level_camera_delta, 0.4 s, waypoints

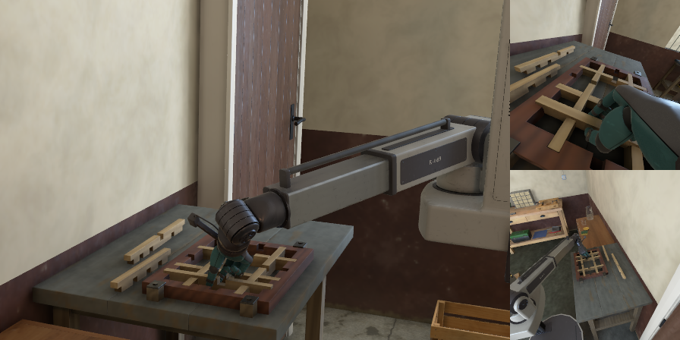R -73 588 1517, -38 91 15, 34 -1 94, 13, tips 15 33 122, 24 61 122, 6 61 123, -8 28 65, -17 31 57. Base. Camera 614, 1 22 98, 100 -3 0

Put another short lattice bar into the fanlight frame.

R500507500500500500487t502515495i498491498m500492496r500501498l500500501 B500500500
